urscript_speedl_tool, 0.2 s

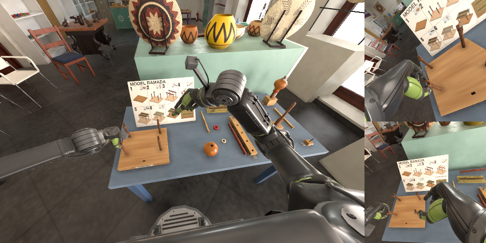R -23 311 344, -68 73 -6, 11 18 98, 19, tips 15 23 124, 15 71 125, 6 43 74, -10 40 66, -22 39 60. L -308 517 323, -1 100 2, 19 3 -98, 9, tips 14 -30 124, 16 -63 126, 6 -44 66, -9 -41 59, -21 -38 54. Base. Head -8 48. Camera 1418, 0 74 67, 100 0 0

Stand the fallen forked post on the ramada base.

speedl(in_tool([0.000, 0.000, 0.000, 0.00, 0.00, 0.00]), a=5) # right
rq_move(205) # right
set_thumb([0.000, 0.000, 0.000]) # right
set_index([0.000, 0.000, 0.000]) # right
set_middle([0.000, 0.000, 0.000]) # right
set_ring([0.000, 0.000, 0.000]) # right
set_little([0.000, 0.000, 0.000]) # right
speedl(in_tool([-0.004, 0.000, -0.003, 0.00, 0.00, 0.00]), a=5) # left
rq_move(255) # left
set_thumb([-0.010, 0.069, 0.023]) # left
set_index([-0.010, -0.070, 0.029]) # left
set_middle([0.000, 0.000, 0.000]) # left
set_ring([0.000, 0.000, 0.000]) # left
set_little([0.000, 0.000, 0.000]) # left
set_base([0.000, 0.000, 0.00])
set_head([0.00, 0.00])
